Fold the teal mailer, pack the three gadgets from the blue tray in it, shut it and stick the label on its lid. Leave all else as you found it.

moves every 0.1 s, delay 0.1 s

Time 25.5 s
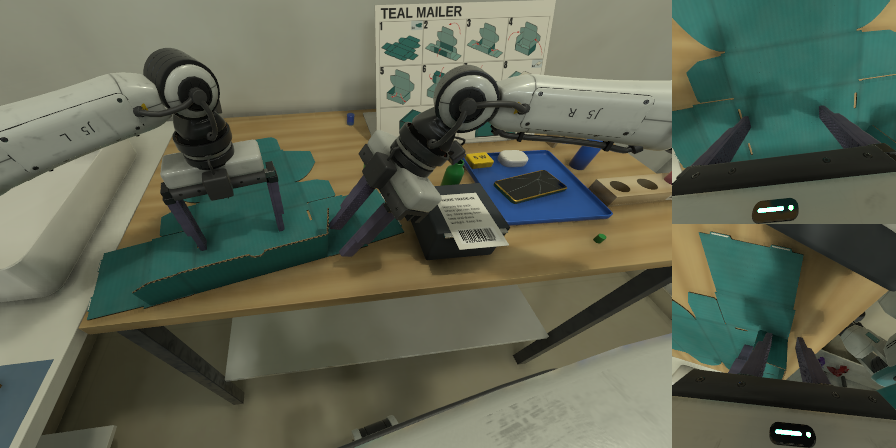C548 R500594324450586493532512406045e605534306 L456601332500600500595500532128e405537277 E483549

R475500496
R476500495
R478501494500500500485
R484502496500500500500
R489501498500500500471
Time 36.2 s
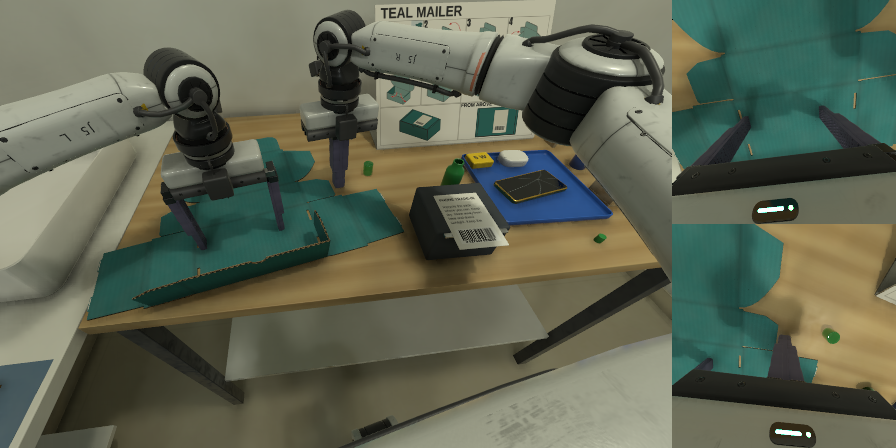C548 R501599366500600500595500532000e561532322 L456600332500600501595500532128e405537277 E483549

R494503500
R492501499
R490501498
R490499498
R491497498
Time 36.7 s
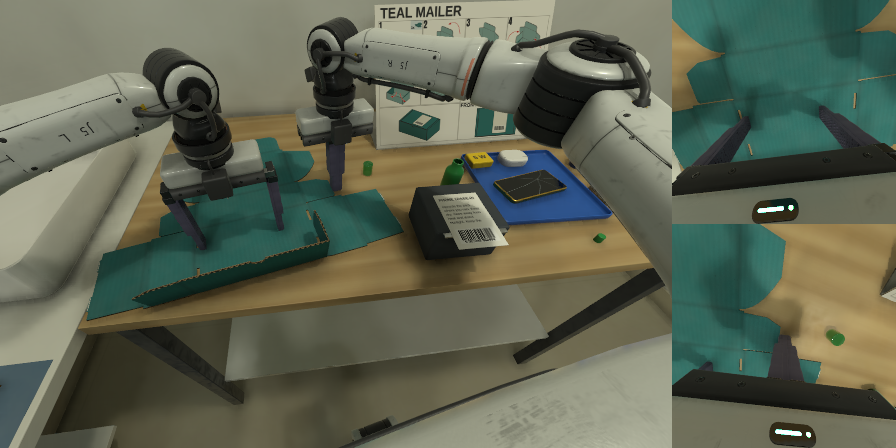C548 R499601366501600500595499532000e559532322 L456600332500600501595500532128e404537277 E483549

R492495498
R500502501500500500500 L499501501
L499501501500500500500
hold
hold
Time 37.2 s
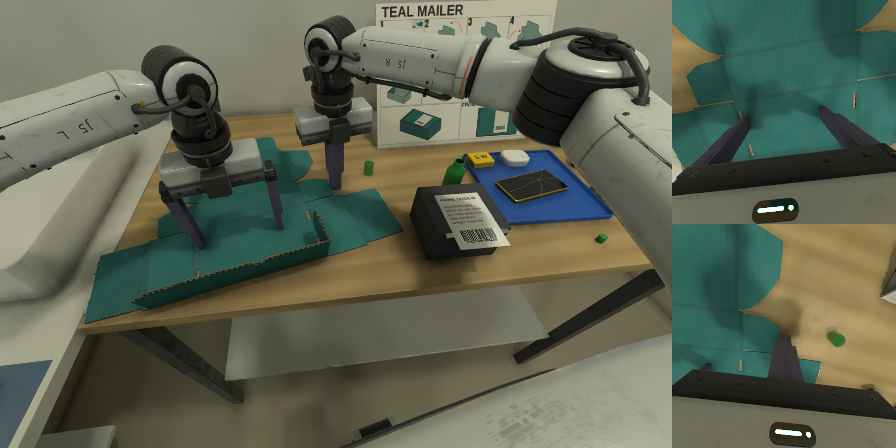C549 R499601366502600501595498532000e559532322 L456600331500600500595500532128e405536277 E483549

hold
L500504500
R501501501499499501500 L500507500
R501501501499498501500 L500509500
R501502501 L500511500
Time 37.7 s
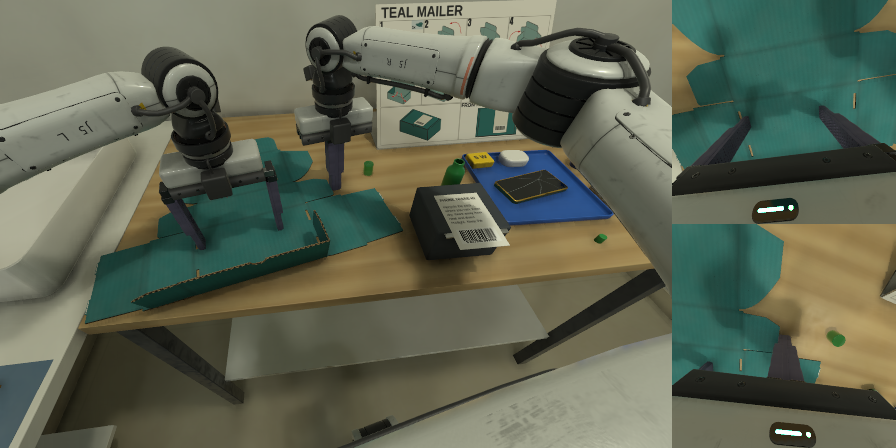C548 R499601366501600500595499532000e559532322 L456600332500600501595500532128e405536277 E483549

hold
hold
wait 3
R501501501
hold
hold
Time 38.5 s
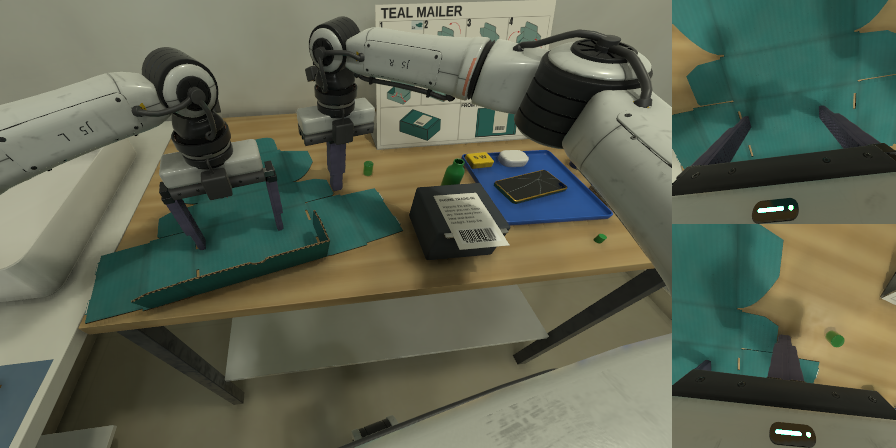C548 R500601366500600500594500533000e560532322 L456600332500600501595500532128e405537277 E483549

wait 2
R499502501
R497502501
R495502500
R495502499
R496502499
R495502499
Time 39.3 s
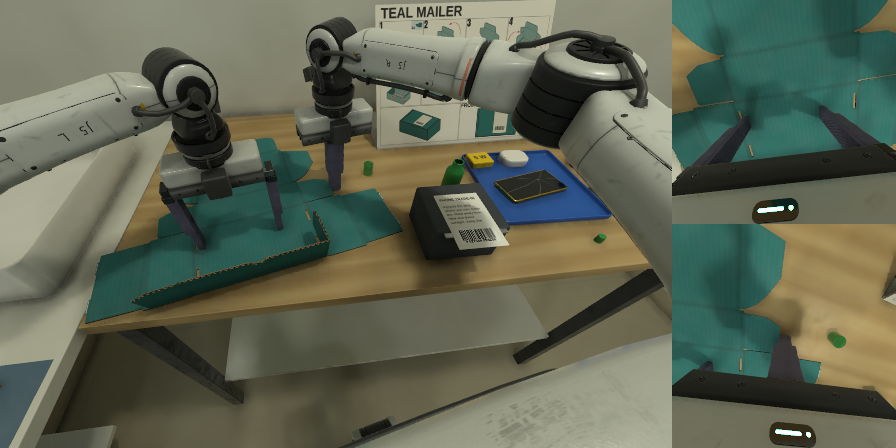C548 R499601366501600500594499533000e559532322 L456600332500600501595500532128e405537277 E483549

R494501498
R494499498
R494497498499499502500
R494496498
R494496498
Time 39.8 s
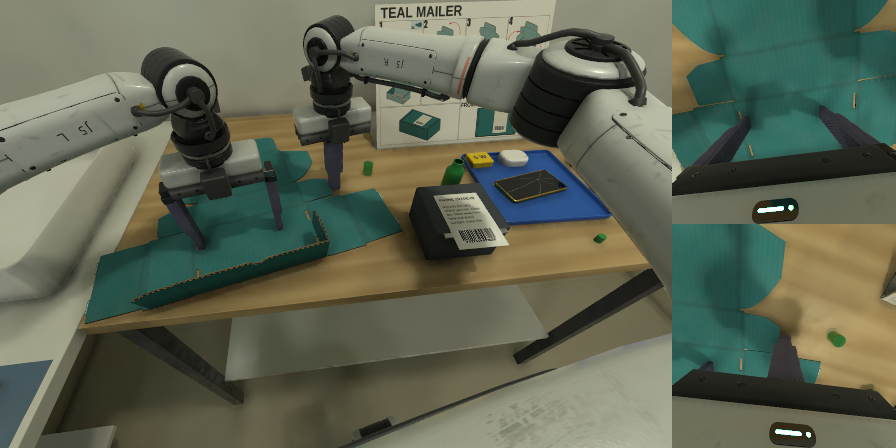C548 R498600366501600500594499533000e558532322 L456600332500600501595500532128e404537277 E483549

R497498500
R502501501
R502505501
R501509501
R499507501 L500511500
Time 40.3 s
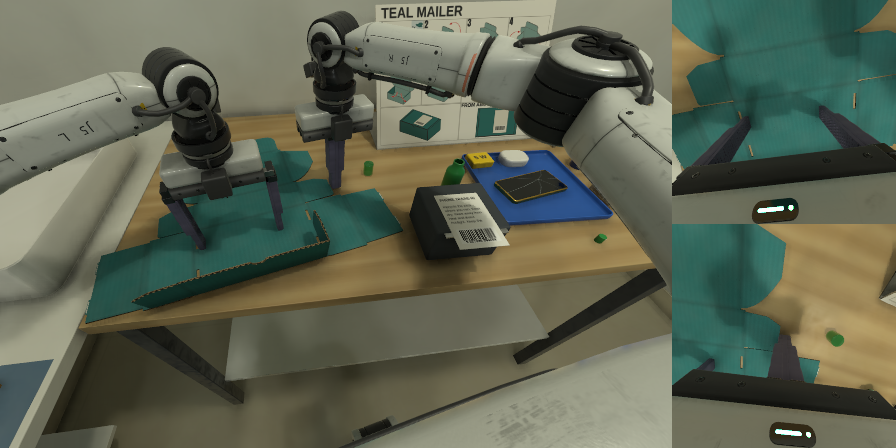C548 R499600366500600500594500534000e559532322 L456600332500600501595500532128e405537277 E483549

R498504500
R496502500
R495502499
R494502499
R493501499
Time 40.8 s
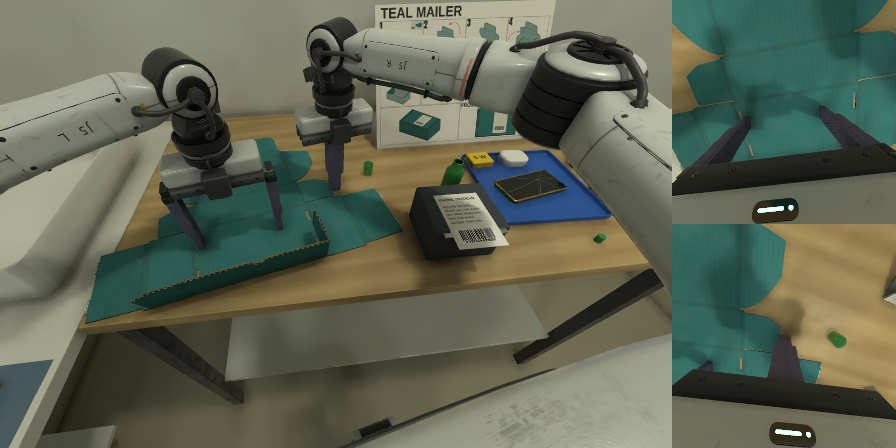C548 R499601366500600500594500533000e559532322 L456600332500600501595500532128e404537277 E483549

R493499499
R493497499
R493495498
R493494498
R492493498497500507500
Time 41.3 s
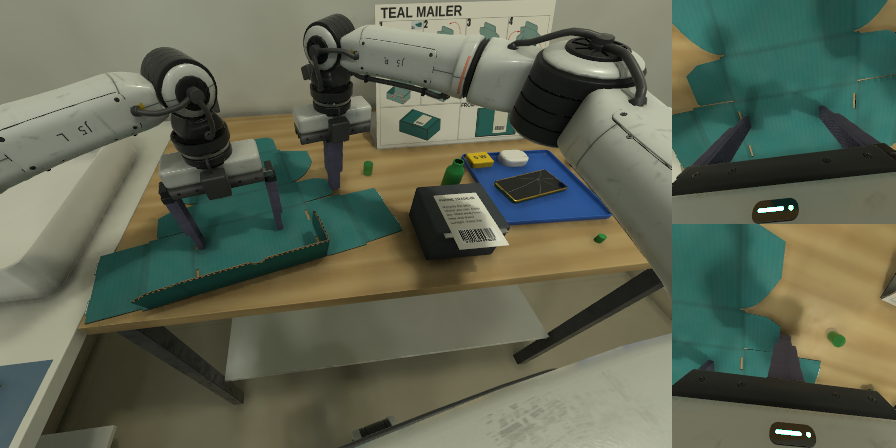C548 R498600366501600500594499533000e558532322 L456600332500600501595500532128e404537277 E483549

R491493497495500513500
R490492496495499515500
R488489495495499515500
R484488494495499512500
R480489493496499508500
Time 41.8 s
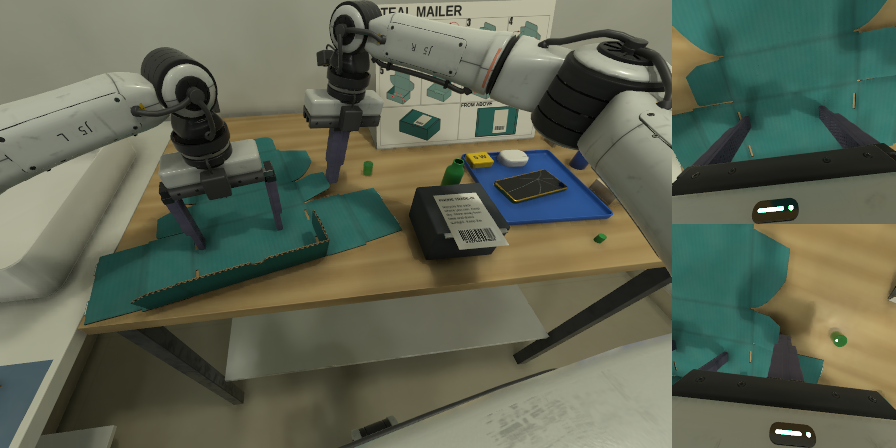C548 R497594365483598494593518532000e566533322 L456600332500600501595500532127e404537277 E483549

R476492491
R474496491
R476497493501500498500
R476500492502500495500
R475506492502500495500
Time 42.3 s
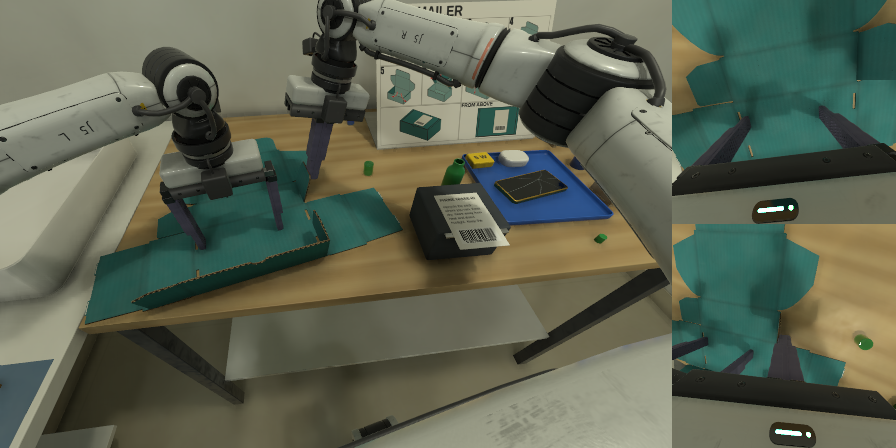C548 R486589361478597492591524533000e560532322 L456600332500600501595500532127e405537277 E483549

R477511493501500496500
R482515495501500496500
R487517496502500496500
R491517497
R494514499
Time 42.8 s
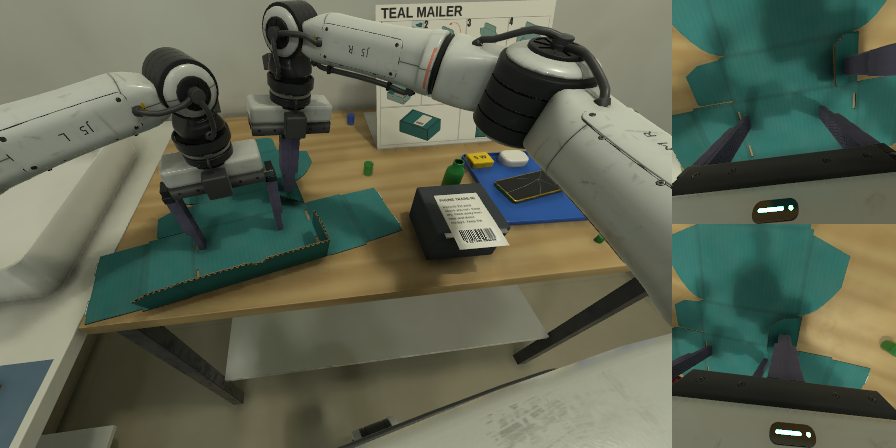C548 R475595357486599495593514533000e547532321 L456600332500600501595500532127e405537277 E483549

R497509500
hold
hold
hold
hold
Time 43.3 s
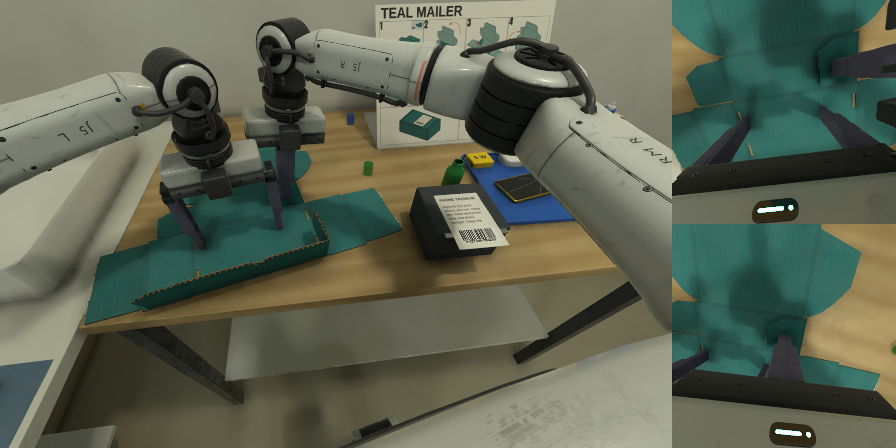C548 R473599357487599496593514534000e546534321 L456600332500600501595500532127e405537277 E483549

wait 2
R502491503
R506482506500500499500 L501509500
R512479508501500496500 L501497500
R517481508502500493500 L499482499500498499460
R523484509503499491500 L491467492500490496460
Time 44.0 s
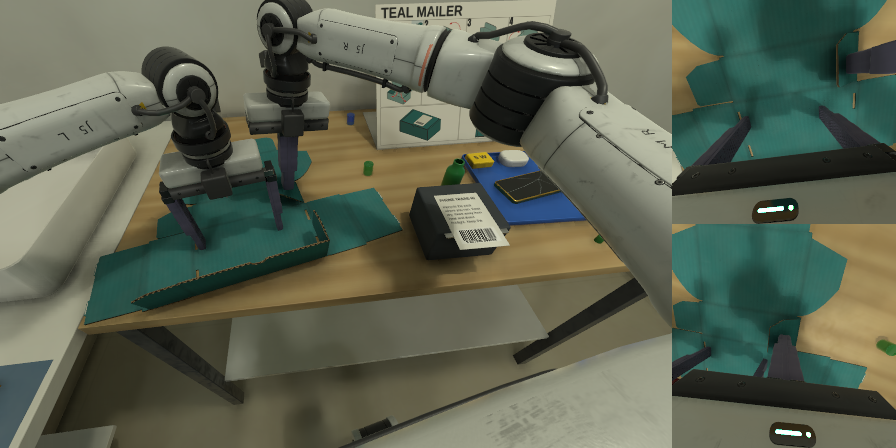C549 R476592358489599496593512534000e547530321 L456600331500600500595500532128e405536277 E483549

R525485508503499492500 L482462483498480493460
R512481497502500495500 L478463480498476491460
R496476482500500498540 L478464478498476490460
R491483469500500499540 L479468473497476490463
R493496462500500500540 L481474468497476490500
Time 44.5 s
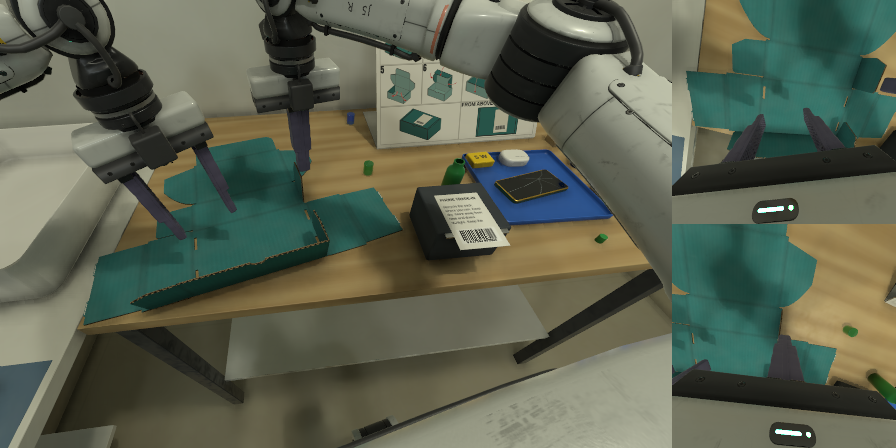C549 R483581357500600500594500535000e548523320 L447580323513599501577489563060e391530266 E483549

R496504462500501500540 L485485462497476490500
R495510463499500500540e508500501 L488493456497476490500
R494520468499500500540 L489498454497476490500
R495529475499500500540 L490500454497476490500
R498536486499500500540 L491504454496476490500
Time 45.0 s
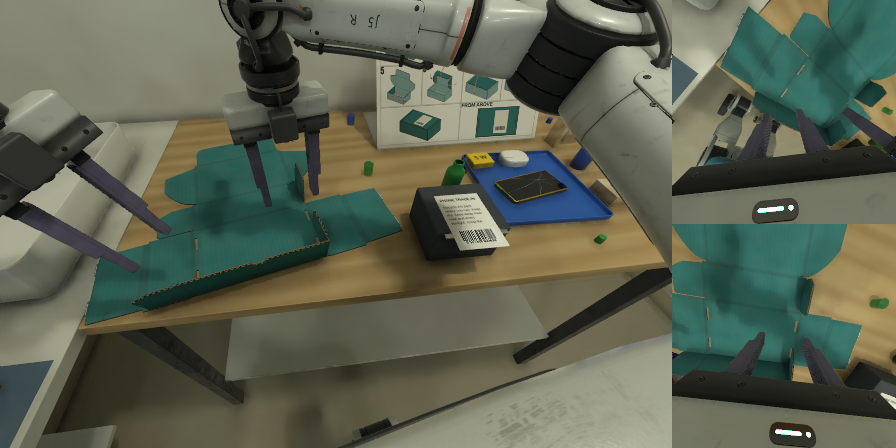C549 R480585338500600501594499534080e553523320 L439573301530595508537481591045e373532242 E483549

R500537495499500500528 L492510458497476490500
R500528498 L496525472497476490500
R500517500 L500539487497476490500
R500513500 L502546496497476490500
R500513500 L503544499497478491500
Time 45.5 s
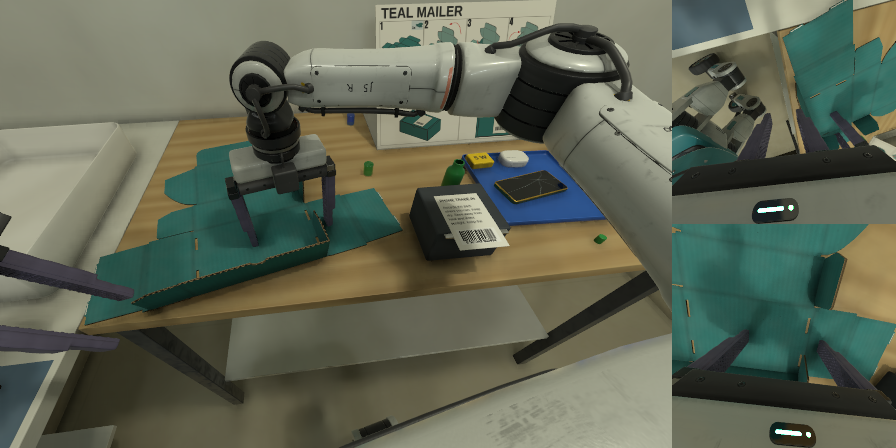C549 R479600334500600500594500534128e553531321 L436583283541589520488483598045e365537210 E483549

R500515500 L502527500498487495500
L500509501
L499502501500499500500
L499501501
hold
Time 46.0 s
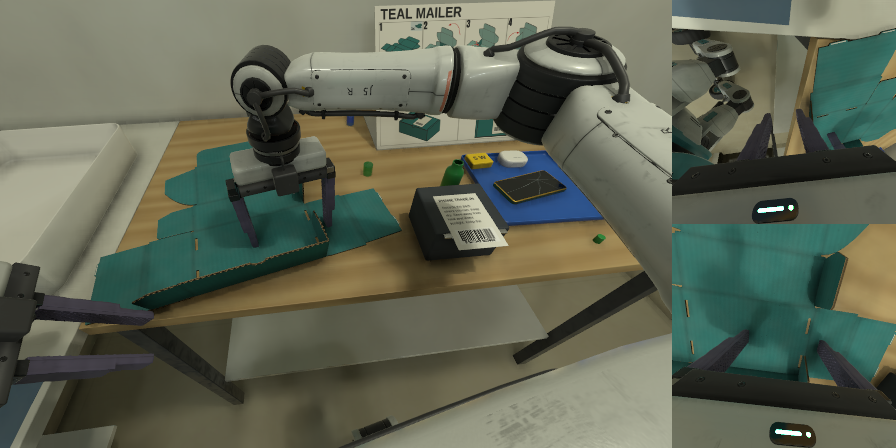C548 R479601334500600500594500534128e553531322 L436595283543586527466487593045e365539203 E483549

hold
hold
L499501503
L499501504
hold
hold
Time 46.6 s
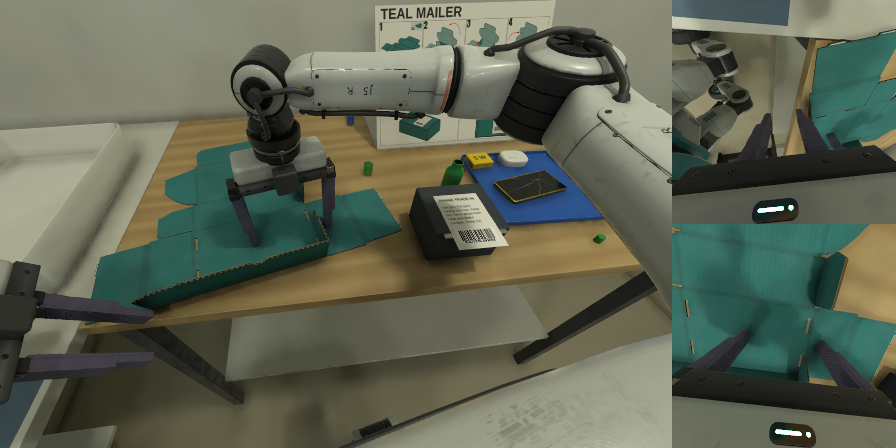C548 R479601334500600500594500534128e553531322 L436595284543586527466487593045e365539203 E483549

hold
L493499516
L488497530
L492497532e499500526
L499498528e501499527
L506498525e502504526
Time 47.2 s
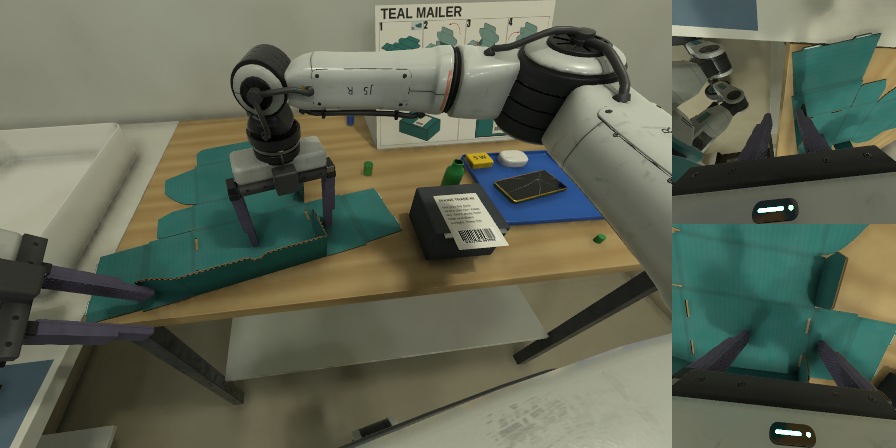C548 R479600334500600500594500534128e553531322 L433594293543586527466488593045e365540211 E483549

L510499523e503503526
L515499520
L519499517
L521500515
L522501512
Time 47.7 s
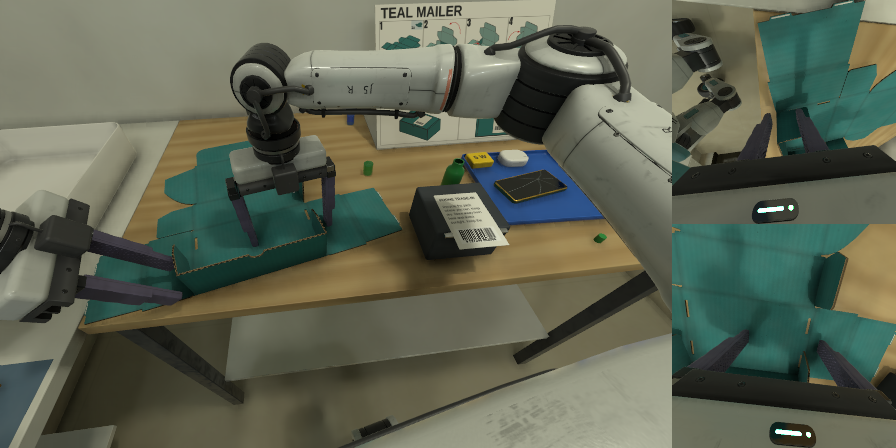C548 R479600334500600500594500534128e553531322 L440593304543586527466488593045e367541226 E483549

L522501510
L521501509500500500484
L517501508
L511501506500500499470
L506502502
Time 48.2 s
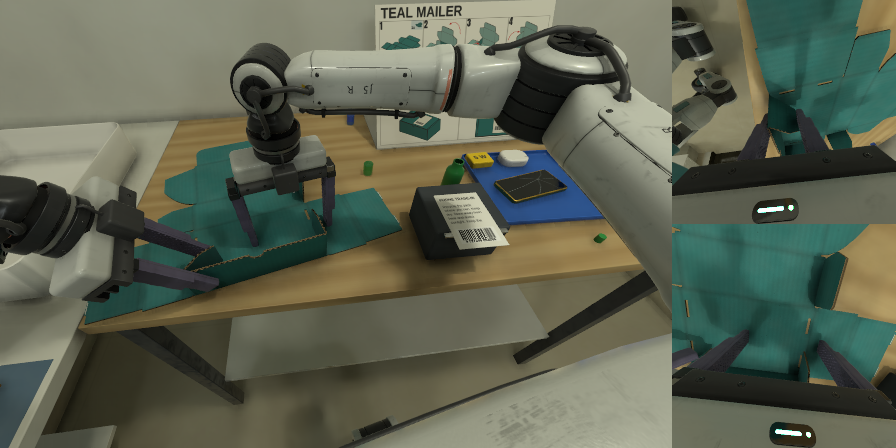C548 R479600334500600500594500534128e553531322 L451593309543586527466488593045e371542238 E483549

L502501501501500500500
R501515499 L501501501501500500497
L502501499
L502501497
L501502497
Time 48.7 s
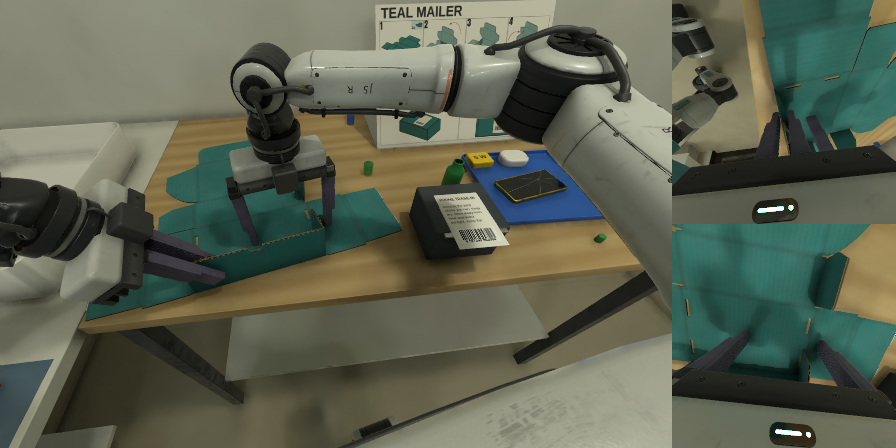C548 R479600334500600500594500534128e553531322 L454593308543586527466488593014e371542238 E483549

hold
hold
hold
R500501501500500500500 L500501501
hold
hold
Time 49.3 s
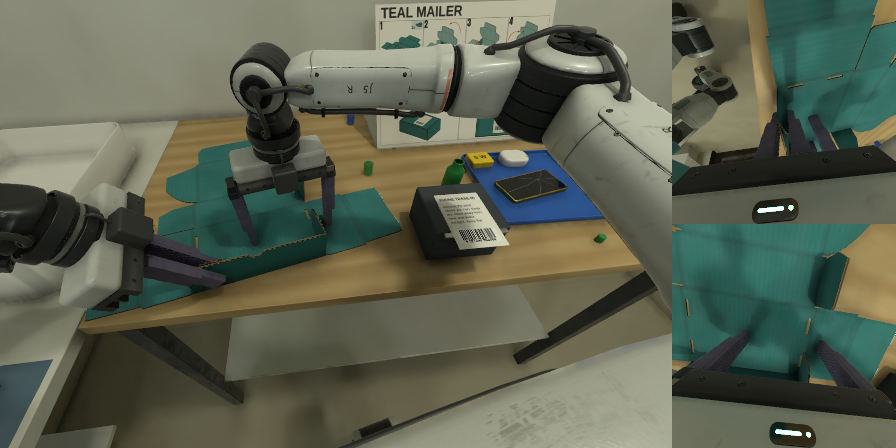C548 R479600334500600500594500534128e553530321 L454593307543586527466488593014e371542237 E483549

hold
hold
R501507499 L500501499
R502512497499499500500 L500501498
R502513497
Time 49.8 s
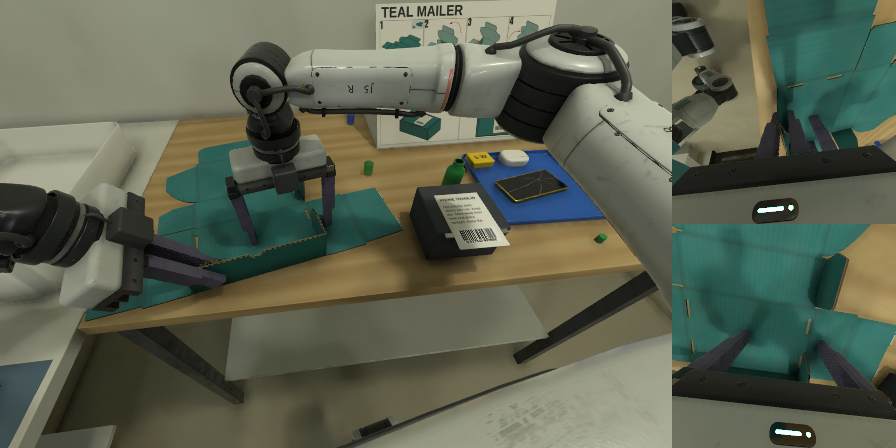C548 R479600334500600501594500534128e553530322 L455593306543586527466488593014e371542237 E483549

L499501500500500500510
hold
hold
hold
hold
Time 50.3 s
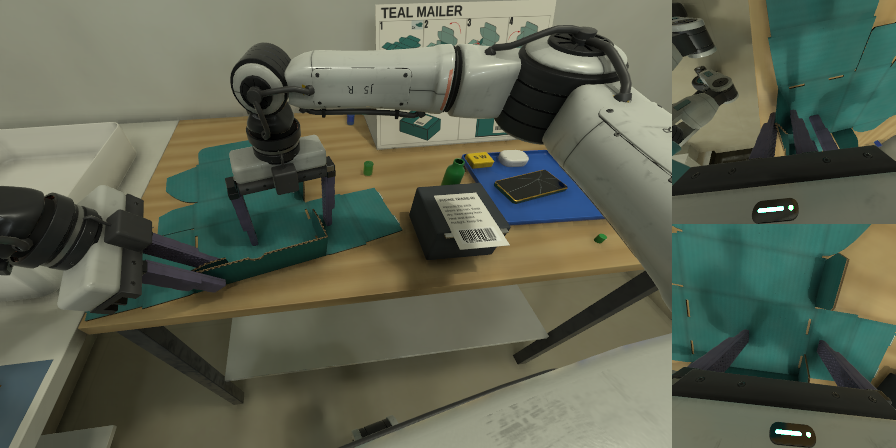C548 R479600334500600501594500534128e553531322 L454593306543586527466487593024e370542237 E483549

L500501501
L500501501500500500525
L499501502
L497501503
L495500504
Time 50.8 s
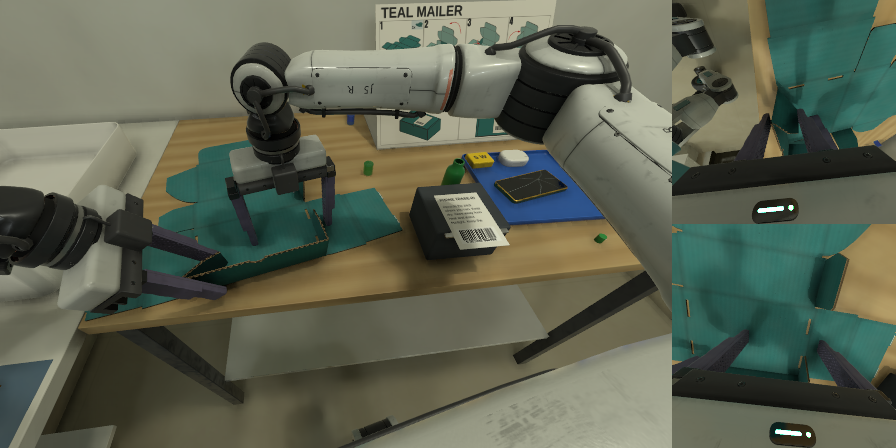C548 R479600334500600501594500534128e553531322 L454593306543586528466487593050e370542237 E483549

L493500505
L488500503
L482500501
L478500498
L477500494
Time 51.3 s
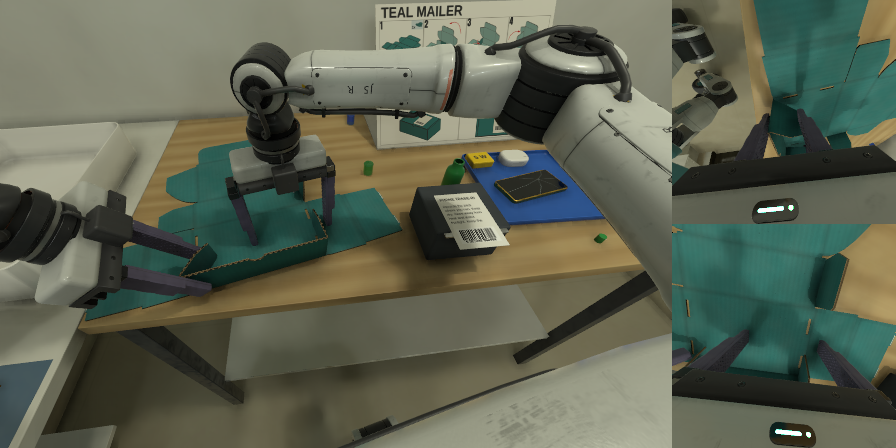C548 R479600334500600501594500534128e553531322 L447593307543586527466487593050e369542233 E483549

L476500492
L478501492
L486501496
hold
hold
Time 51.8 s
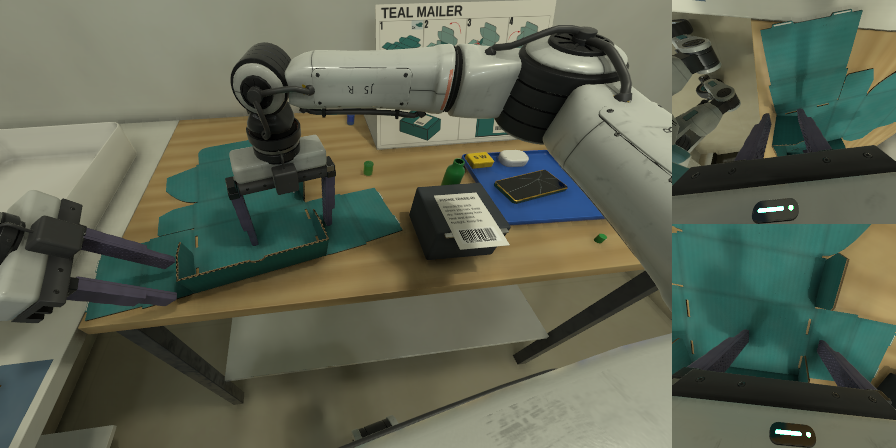C548 R479600335500600501594500534128e553531322 L437593304543586528466487593049e367542223 E483549

hold
hold
hold
L500501500
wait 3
L487495507501514505460
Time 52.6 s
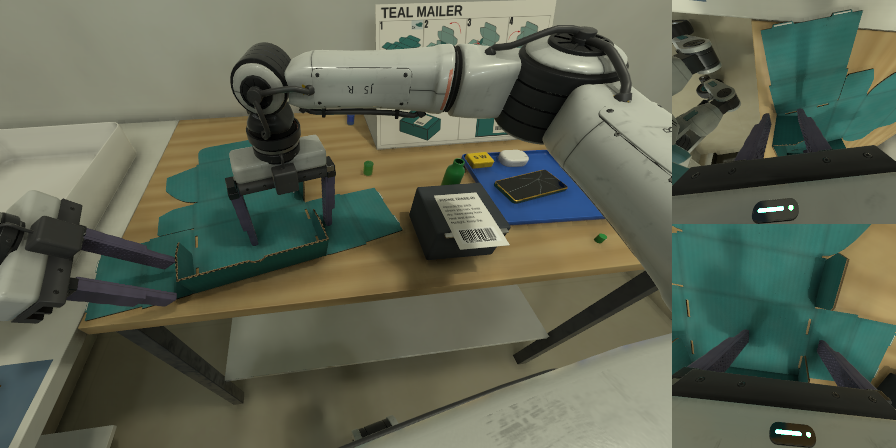C548 R479600334500600501594500534128e553531322 L437593304543586528466487593049e367542223 E483549

L473489514502528511460
L469487518502532513460
L470489520502532513500
L473494524502532513460e513490537
L477500528503532513480
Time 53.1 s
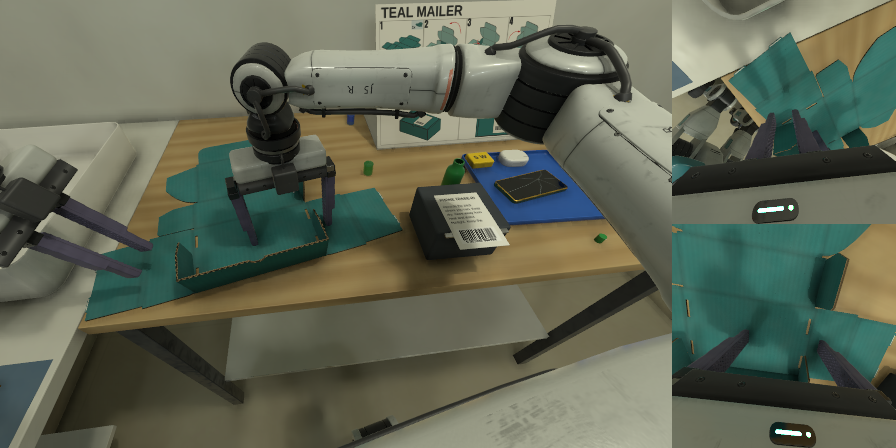C548 R479600334500600501594500534128e553531322 L424588311537592512514482597020e370540235 E483549

L480505532503532514500
L482508534503532514500
L484509535503532514500
L485512533503532514500
L489522524503532514500
